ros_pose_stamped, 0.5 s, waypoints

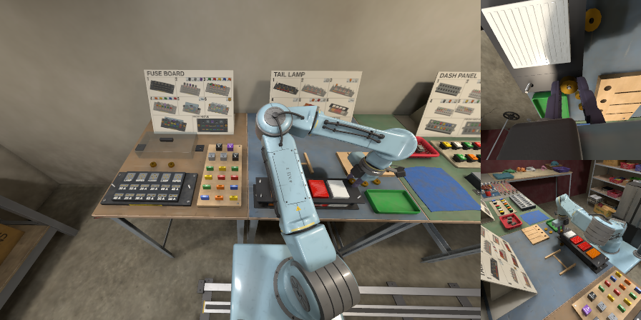R 351 -218 72, 1 1 -100, 100 10 1, 23. Base. Camera 18 186 575, 66 1 -76, 2 -100 0
pose: {position: {x: 0.3515, y: -0.2184, z: 0.0716}, orientation: {x: -0.671, y: -0.741, z: -0.006, w: 0.001}}
gripper: {position: 0.0230}
base: {forward: 0.0000, left: 0.0000, turn_left: 0.000}

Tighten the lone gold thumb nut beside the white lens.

pose: {position: {x: 0.3509, y: -0.2204, z: 0.0716}, orientation: {x: -0.661, y: -0.750, z: -0.004, w: 0.000}}
gripper: {position: 0.0352}
base: {forward: 0.0000, left: -0.0002, turn_left: 0.000}
